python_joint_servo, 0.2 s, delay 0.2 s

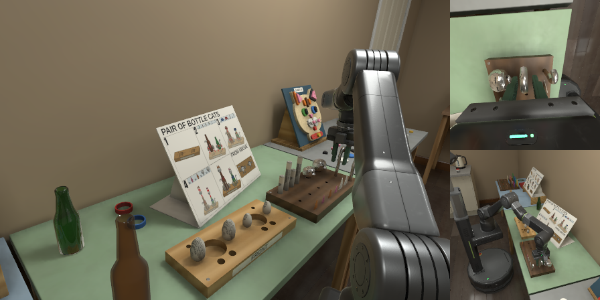R joints 68 62 39 0 78 31, 260 -678 97, 0 -1 -100, -99 17 0, 30. Torso joints 377. Base. Camera 124 390 483, 48 -80 -35, -85 -53 5
arm.servo_j([1.192, 1.085, 0.684, 0.001, 1.364, 0.548])
arm.gripper.move(0.030)
torso.move(0.377)
base.move(0.000, 0.000, 0.000)

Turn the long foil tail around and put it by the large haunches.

arm.servo_j([1.192, 1.086, 0.682, 0.001, 1.366, 0.547])
arm.gripper.move(0.008)
